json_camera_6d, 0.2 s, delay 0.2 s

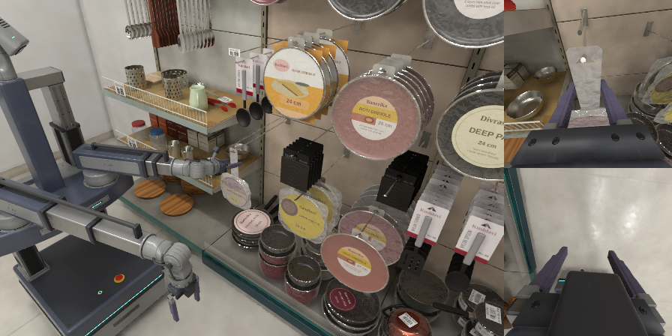R -212 453 1040, 0 84 54, -62 42 -66, 80. L -79 -27 1482, 59 -15 80, 79 33 -52, 45. Camera 1517, 0 -84 -54
{"right": {"position": [-0.212, 0.453, 1.040], "rotation": [0.786, 0.332, -0.521, -0.618, 0.424, -0.662], "gripper": 0.080}, "left": {"position": [-0.079, -0.027, 1.482], "rotation": [0.187, -0.931, -0.313, 0.788, 0.333, -0.518], "gripper": 0.045}}

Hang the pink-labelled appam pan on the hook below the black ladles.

{"right": {"position": [-0.212, 0.453, 1.040], "rotation": [0.786, 0.332, -0.522, -0.618, 0.424, -0.662], "gripper": 0.080}, "left": {"position": [-0.060, -0.039, 1.504], "rotation": [0.190, -0.932, -0.307, 0.788, 0.331, -0.518], "gripper": 0.035}}
